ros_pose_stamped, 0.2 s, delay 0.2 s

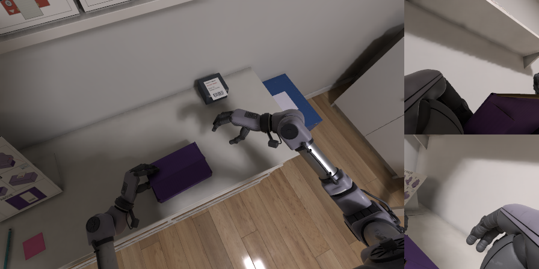R 448 -221 1023, 9 57 -82, 79 46 41, 63, tips 15 8 124, 24 86 125, 5 86 125, -14 86 122, -36 86 109. L 454 52 944, 24 -89 -39, -70 12 -70, 2, tips 16 -30 124, 20 -47 125, 5 -48 125, -11 -48 120, -29 -52 109. Base. Camera 215 -26 1662, 38 -18 -91, -42 -91 0
right_pose: {position: {x: 0.4475, y: -0.2211, z: 1.0228}, orientation: {x: -0.433, y: -0.850, z: -0.286, w: 0.093}}
right_gripper: {position: 0.0631}
right_thumb: {thumb_x: 0.0146, thumb_y: 0.0078, thumb_z: 0.1242}
right_index: {index_x: 0.0241, index_y: 0.0861, index_z: 0.1253}
right_middle: {middle_x: 0.0050, middle_y: 0.0858, middle_z: 0.1250}
right_ring: {ring_x: -0.0142, ring_y: 0.0857, ring_z: 0.1217}
right_little: {little_x: -0.0362, little_y: 0.0859, little_z: 0.1091}
left_pose: {position: {x: 0.4543, y: 0.0515, z: 0.9439}, orientation: {x: 0.386, y: -0.738, z: 0.540, w: 0.122}}
left_gripper: {position: 0.0022}
left_thumb: {thumb_x: 0.0157, thumb_y: -0.0302, thumb_z: 0.1235}
left_index: {index_x: 0.0204, index_y: -0.0472, index_z: 0.1246}
left_middle: {middle_x: 0.0050, middle_y: -0.0476, middle_z: 0.1255}
left_ring: {ring_x: -0.0108, ring_y: -0.0478, ring_z: 0.1205}
left_little: {little_x: -0.0292, little_y: -0.0524, little_z: 0.1091}
base: {forward: 0.0000, left: 0.0000, turn_left: 0.000}

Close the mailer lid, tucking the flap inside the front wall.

right_pose: {position: {x: 0.4482, y: -0.2073, z: 1.0527}, orientation: {x: -0.452, y: -0.787, z: -0.387, w: 0.166}}
right_gripper: {position: 0.0628}
right_thumb: {thumb_x: 0.0149, thumb_y: 0.0087, thumb_z: 0.1240}
right_index: {index_x: 0.0240, index_y: 0.0862, index_z: 0.1253}
right_ring: {ring_x: -0.0146, ring_y: 0.0856, ring_z: 0.1210}
right_little: {little_x: -0.0364, little_y: 0.0862, little_z: 0.1092}
left_pose: {position: {x: 0.4607, y: 0.0513, z: 0.9509}, orientation: {x: 0.418, y: -0.728, z: 0.519, w: 0.161}}
left_gripper: {position: 0.0000}
left_thumb: {thumb_x: 0.0194, thumb_y: -0.0597, thumb_z: 0.1115}
left_index: {index_x: 0.0194, index_y: -0.0338, index_z: 0.1181}
left_middle: {middle_x: 0.0050, middle_y: -0.0326, middle_z: 0.1155}
left_ring: {ring_x: -0.0109, ring_y: -0.0463, ring_z: 0.1200}
left_little: {little_x: -0.0292, little_y: -0.0513, little_z: 0.1091}
base: {forward: 0.0000, left: 0.0001, turn_left: 0.000}
